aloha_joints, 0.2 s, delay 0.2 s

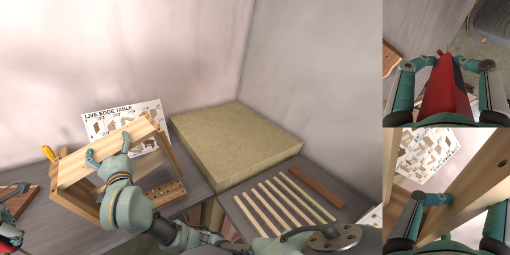R joints 25 -8 -43 123 113 96 163, 555 17 1179, 99 3 -16, 15 30 94, 75, tips 0 5 132, 52 40 147, -58 32 147. L joints 111 55 -120 111 -109 88 -94, 457 308 1080, 0 0 -100, -51 -86 0, 39, tips 0 25 145, 21 -16 146, -30 -10 146. Torso joints 498. Base. Head -27 36. Camera 107 -37 1549, 72 -37 -59, -46 -89 0
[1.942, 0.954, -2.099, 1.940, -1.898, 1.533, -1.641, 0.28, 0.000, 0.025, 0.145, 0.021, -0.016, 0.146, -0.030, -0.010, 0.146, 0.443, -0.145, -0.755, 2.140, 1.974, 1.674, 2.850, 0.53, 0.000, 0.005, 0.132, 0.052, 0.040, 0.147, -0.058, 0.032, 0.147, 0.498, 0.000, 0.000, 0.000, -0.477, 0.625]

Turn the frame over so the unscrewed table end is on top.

[1.946, 0.955, -2.098, 1.944, -1.898, 1.536, -1.640, 0.17, -0.001, -0.006, 0.128, -0.018, 0.006, 0.115, 0.017, 0.013, 0.109, 0.448, -0.149, -0.785, 2.153, 1.936, 1.712, 2.830, 0.77, 0.000, 0.024, 0.111, 0.082, 0.029, 0.142, -0.070, 0.040, 0.145, 0.497, 0.000, 0.000, 0.000, -0.477, 0.625]
